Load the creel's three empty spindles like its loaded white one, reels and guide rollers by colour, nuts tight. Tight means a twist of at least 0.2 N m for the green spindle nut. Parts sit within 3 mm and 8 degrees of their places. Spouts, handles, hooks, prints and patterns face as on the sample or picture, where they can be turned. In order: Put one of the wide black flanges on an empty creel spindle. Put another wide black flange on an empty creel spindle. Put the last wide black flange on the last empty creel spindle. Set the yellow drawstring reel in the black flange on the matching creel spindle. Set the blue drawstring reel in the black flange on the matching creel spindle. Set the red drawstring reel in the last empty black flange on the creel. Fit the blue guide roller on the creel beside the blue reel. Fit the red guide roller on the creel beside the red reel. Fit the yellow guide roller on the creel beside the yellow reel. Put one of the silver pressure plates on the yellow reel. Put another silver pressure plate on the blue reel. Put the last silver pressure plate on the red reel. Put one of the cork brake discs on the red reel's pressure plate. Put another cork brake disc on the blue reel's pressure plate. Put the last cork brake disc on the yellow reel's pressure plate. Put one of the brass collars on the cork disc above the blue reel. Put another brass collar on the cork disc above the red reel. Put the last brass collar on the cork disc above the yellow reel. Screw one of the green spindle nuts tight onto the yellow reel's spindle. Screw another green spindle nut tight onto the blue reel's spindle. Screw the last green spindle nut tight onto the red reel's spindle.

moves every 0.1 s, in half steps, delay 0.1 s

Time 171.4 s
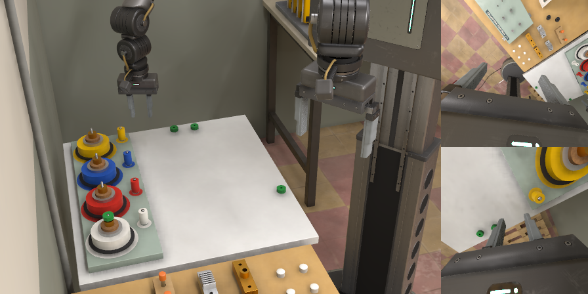C532 R440736665500600501400500503040e465622699 L546643479500600500419500559110e605566503

R575546547498488499500
R564544542500488500500
R544536529500490500500
R524526514500494500500
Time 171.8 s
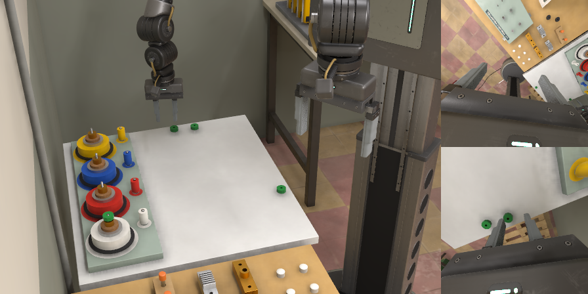C532 R457748676500600500400500493040e468622702 L546643480500600500419500559110e605566503

R511514505500496500500
hold
hold
R500514500
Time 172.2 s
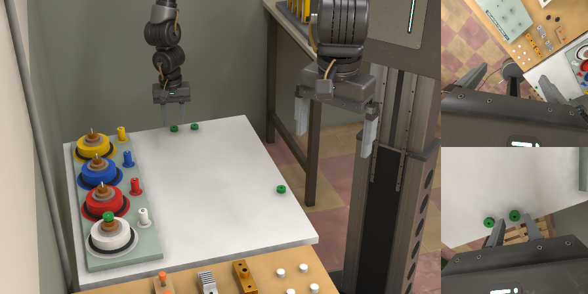C532 R459750677500600500400500491040e467623702 L546643479500600500419500559110e605566503

R500528500
R500530500
R500524500
R500512500
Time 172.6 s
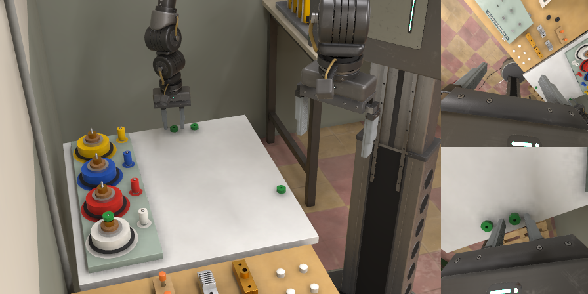C532 R459755677500600500400500491040e465627697 L546643479500600500419500559110e605566503

hold
hold
R502500501500500500472
hold
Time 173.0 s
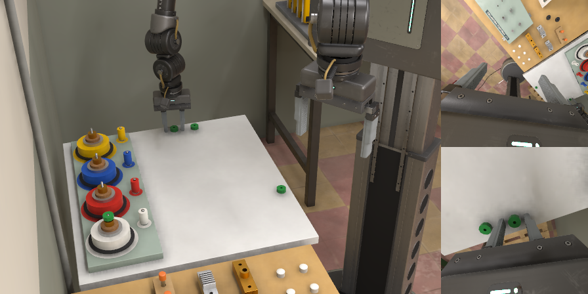C532 R459756677500600500400500491040e464627697 L546643480500600500419500559110e605566503

hold
hold
hold
hold
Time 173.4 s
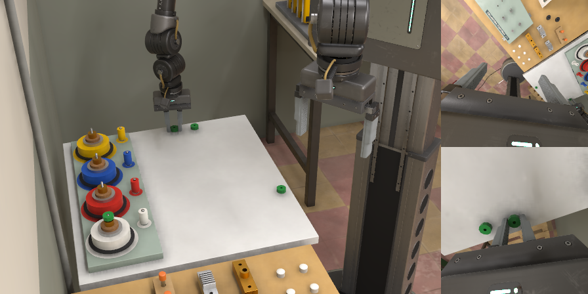C532 R459757677500600500400500491024e464627697 L546643480500600500419500559110e605566503

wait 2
R496480495
R488460492500498500500
R468444479500496500500
R447438467500494500500
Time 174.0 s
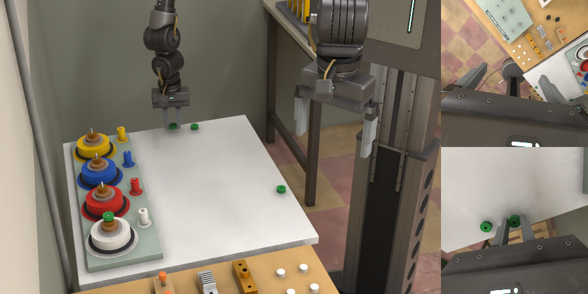C532 R457751676500600500401500490024e467623701 L546643479500600500419500559110e605566503

R431444456500492500500
R421456448500492500500
R414466445500494500500
R412470444500494500500
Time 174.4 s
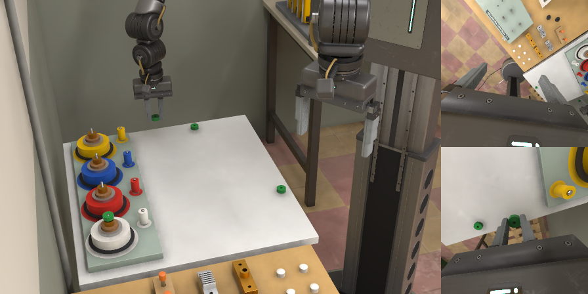C532 R442740666500600499401500484024e465623698 L546643480500600500419500559110e605566503

R415470446502492501500
R414468445502492501500
R415470446500494500500
R415472446500494500500
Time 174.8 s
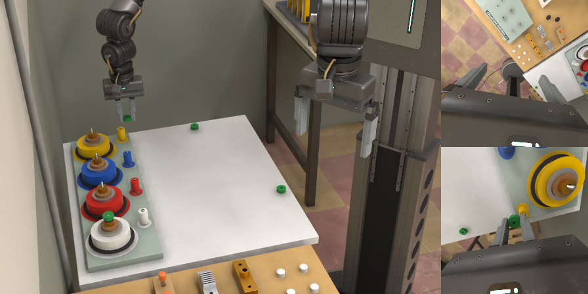C532 R423733655500600500402500479024e458626685 L546643480500600500419500559110e605565503

R421478448500492500500
R429486455502492501500
R449496467501494503500
R472502481
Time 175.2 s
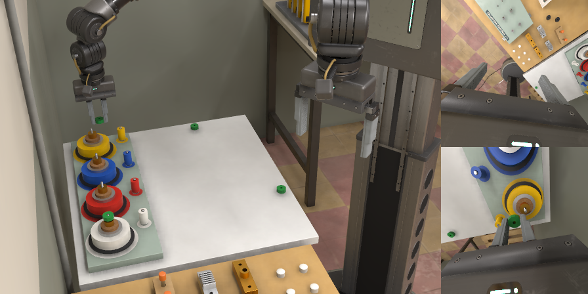C532 R408729645501600500403501474024e453628672 L546643479500600500419500559110e605566503

R489502495
R498500499500498500500
hold
R500500500
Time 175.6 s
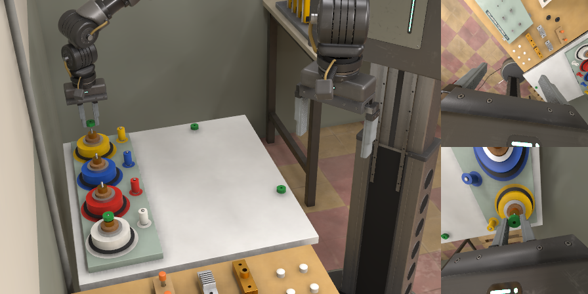C532 R404729643500600500404500472024e452630666 L546643480500600500419500559110e605566503

hold
hold
R502504501
R501508503
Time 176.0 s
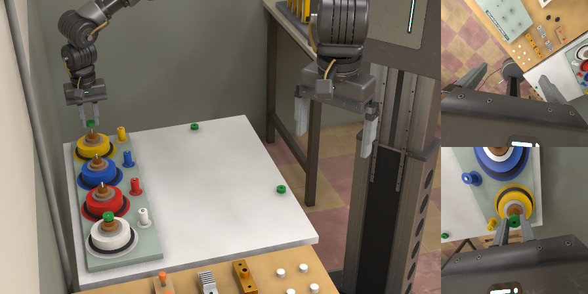C532 R404730643500600500404500472024e452630666 L546643479500600500419500559110e605566503

R499514502
R500520500
R501520498
R501514498
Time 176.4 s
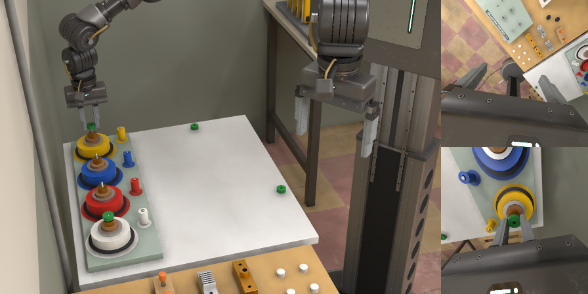C532 R404733643500600500404500472024e452632665 L546643480500600500419500559110e605566503

R500508500
hold
hold
hold
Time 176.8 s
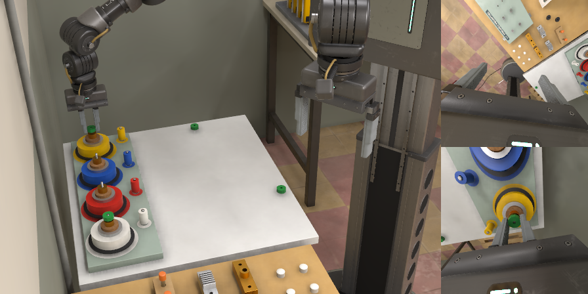C532 R404734643500600500404500472024e452633664 L547643479500600500419500559110e605566503

R503502499500546500500
R503502499500590500500
R503502499500606500500
R503502499500608500500
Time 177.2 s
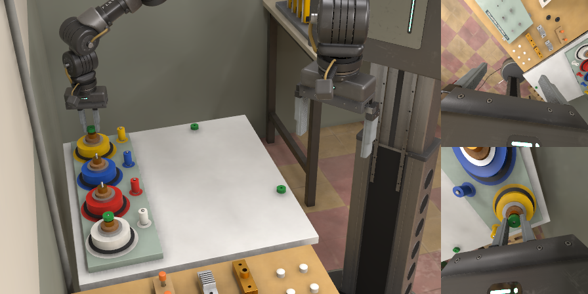C532 R404734643500600500401500514024e453634665 L546643480500600500419500559110e605566503

R501502498500610500500
R501502498500610500500
R500502500500612500500
R500502500500610500500
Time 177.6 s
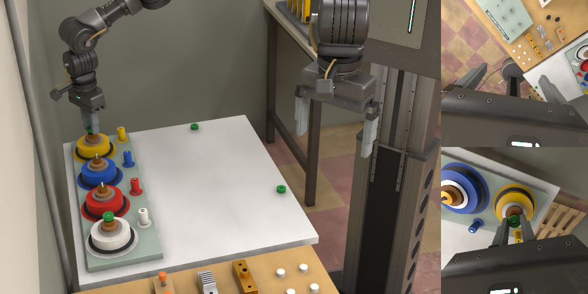C532 R404734643500600500435500576024e453636665 L546643480500600500419500559110e605566503

R500502500502610501500
R500502500502610501500
R500502500500610500500
R500502500500608500500
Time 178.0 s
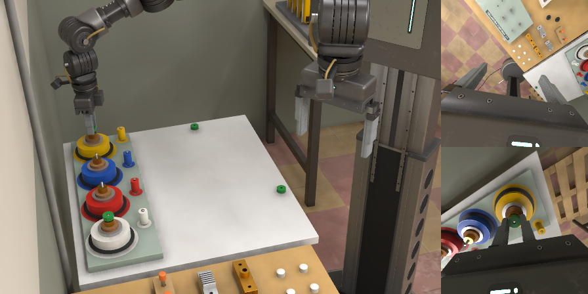C532 R404734643500600500511500599024e454639666 L546643479500600500419500559110e605566503

R500502500502610501500
R500502500500610500500
R500502500500610500500
R500502500500610500500
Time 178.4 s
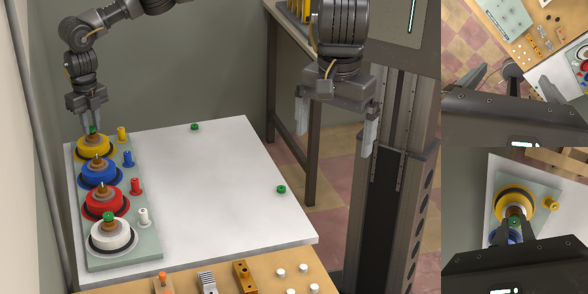C532 R404735642500600500585500553024e455642666 L546643479500600500419500559110e605566503

R499502502500610500500
R499502502501608498500
R501500503500608500500
R501500503500608500500
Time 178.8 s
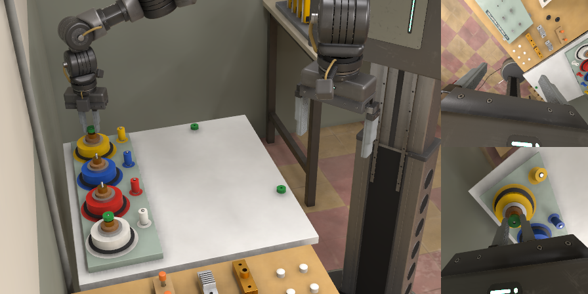C532 R404735642500600500599500484024e455644665 L546643479500600500419500559110e605566503

R501500503501608498500
R502500501500608500500e499504497
R502500501500608500500
R502500501500610500500
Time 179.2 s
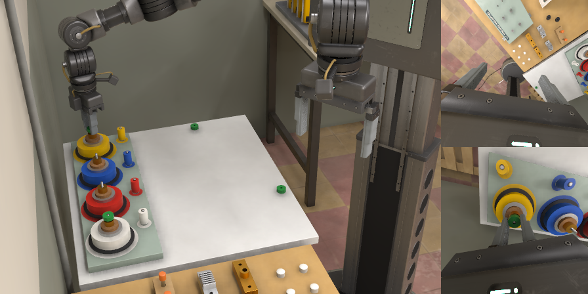C532 R404735643499600500547500412024e456646665 L546643479500600500419500559110e605565503

R502500501500608500500
R502500501500608500500
R502500501500608500500
R502500501500602500500
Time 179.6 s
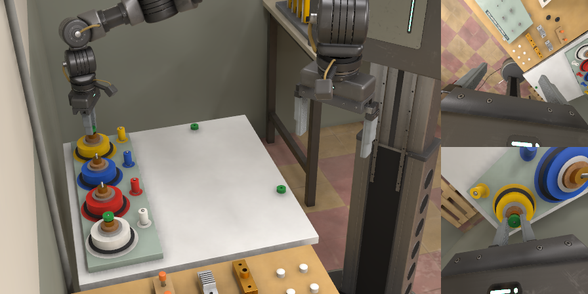C532 R403735643500600500468500405024e456648665 L546643480500600500419500559110e605565503

R502500501500564500500
hold
hold
hold
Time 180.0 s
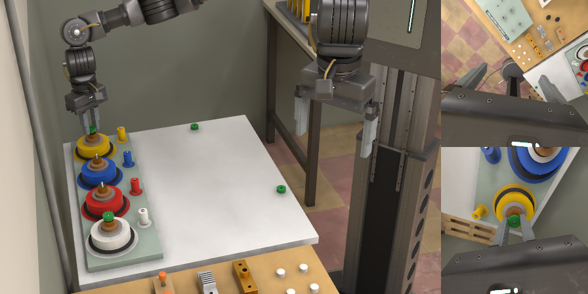C532 R404735643500600500435500424024e457649665 L546643479500600500419500559110e605565503

R503500499500498500510
R503500499500488500509
R503500499501450498500
R500500500500412500500
R500498500498396499500
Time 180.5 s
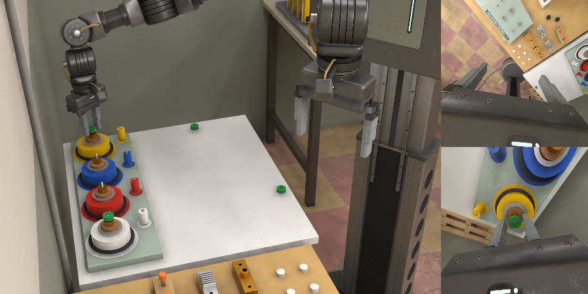C532 R404735643500600500456500410034e456648665 L546643480500600500419500559110e605565503

R500498500500392500500
R500500500500390500500
R500500500500392500500
R500498500500392500500
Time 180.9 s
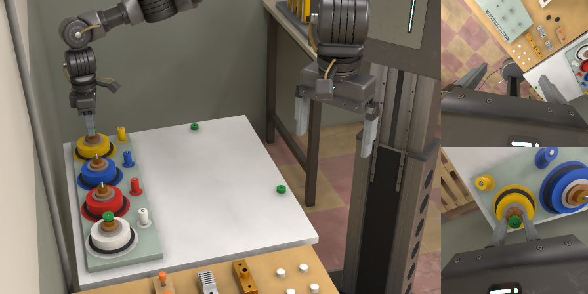C532 R404735643500600500525500403033e456647665 L546643479500600500419500559110e605565503

R500498500500392500500
R500498500498392499500
R500500500500392500500
R500500500500392500500
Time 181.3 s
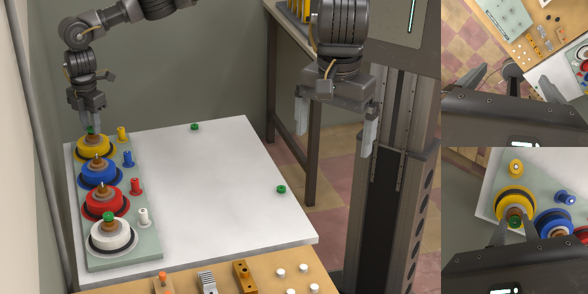C532 R404735643500600500587500451033e455644665 L546643479500600500419500559110e605565503

R503500499500392500500
R500498500500394500500
R500500500500392500500
R500500500498392499500
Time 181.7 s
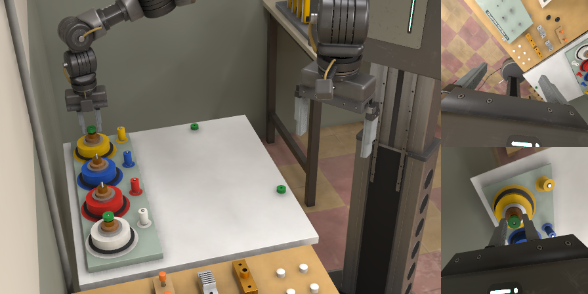C532 R404735643500600500592500539033e454642665 L546643480500600500419500559110e605565503

R502500501500392500500e496482503
R500498500499394502500
R500498500500392500500
R500500500500392500500
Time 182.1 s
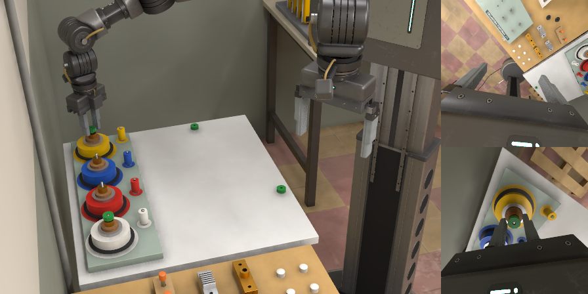C532 R404735643500600500535500594033e454639665 L546643479500600500419500559110e605565503

R500500500498394499500
R500500500500394500500
R500498500500394500500
R502498501500392500500
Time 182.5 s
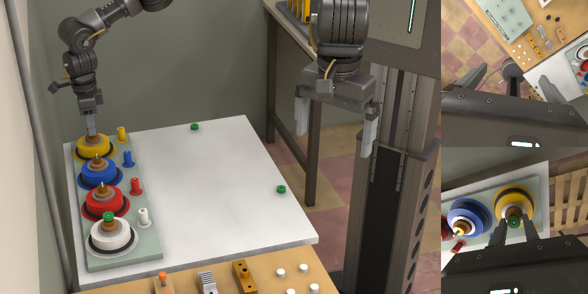C532 R404735643500600500456500590033e453637665 L546643479500600500419500559110e605565503

R500498500498392499500
R500500500500392500500
R500500500500392500500
R500500500500394500500
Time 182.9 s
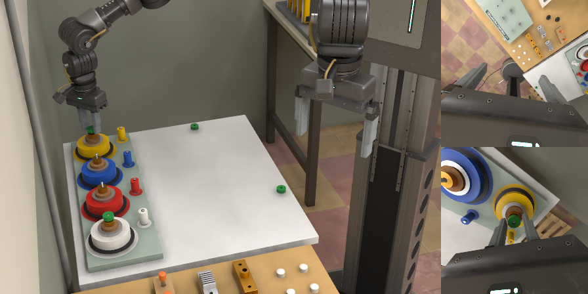C532 R404735643500600500405500530033e453635664 L546643480500600500419500559110e605565503

R500500500498400499500
R500500500498436499500
R502498501500478500500
hold
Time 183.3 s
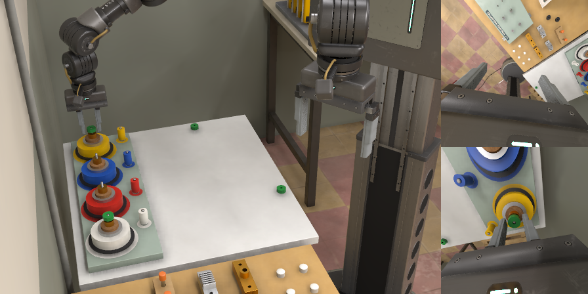C532 R404735643500600500404500473033e452633664 L546643479500600500419500559110e605565503

R500500500
hold
hold
R500500500500502500479
